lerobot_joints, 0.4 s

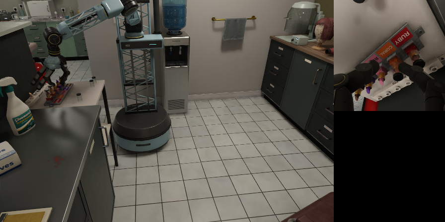R joints -2 66 -64 82 -131 -63 162, 692 -466 980, -11 -19 -98, 70 -71 6, 35, tips 0 -31 175, 30 124 157, 0 27 178, -30 125 157. Torso joints 561. Base. Camera 2019 52 1486, -86 9 -50, 12 99 -2
{"j1.pos": -2.4, "j2.pos": 65.9, "j3.pos": -63.7, "j4.pos": 81.6, "j5.pos": -130.8, "j6.pos": -62.7, "j7.pos": 162.4, "grip.pos": 23, "thumb_x.pos": 0.0, "thumb_y.pos": -31.0, "thumb_z.pos": 175.3, "index_x.pos": 30.3, "index_y.pos": 123.9, "index_z.pos": 157.4, "middle_x.pos": 0.0, "middle_y.pos": 27.1, "middle_z.pos": 177.6, "ring_x.pos": -30.3, "ring_y.pos": 124.6, "ring_z.pos": 156.9, "t1.pos": 561.4, "forward.pos": 0.0, "left.pos": 0.0, "turn_left.pos": 0.0}

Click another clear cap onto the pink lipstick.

{"j1.pos": -11.1, "j2.pos": 68.3, "j3.pos": -66.2, "j4.pos": 84.8, "j5.pos": -126.8, "j6.pos": -63.9, "j7.pos": 166.0, "grip.pos": 23, "thumb_x.pos": 0.0, "thumb_y.pos": -31.2, "thumb_z.pos": 175.6, "index_x.pos": 30.3, "index_y.pos": 124.3, "index_z.pos": 157.2, "middle_x.pos": 0.0, "middle_y.pos": 28.6, "middle_z.pos": 178.1, "ring_x.pos": -30.3, "ring_y.pos": 125.1, "ring_z.pos": 157.1, "t1.pos": 561.4, "forward.pos": 0.0, "left.pos": 0.0, "turn_left.pos": 0.0}
